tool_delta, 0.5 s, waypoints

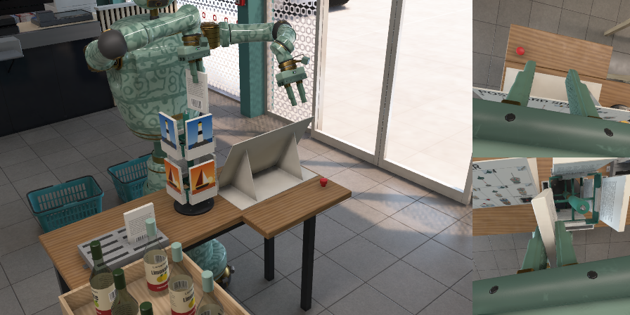R -153 514 1620, 9 99 -13, -70 -3 -71, 12. L 215 632 1681, 28 88 -37, -81 0 -59, 40. Base. Camera 1772, -2 46 89, 100 3 0

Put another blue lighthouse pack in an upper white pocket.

R502478562498500517496 L501501500500500501500 B500500500
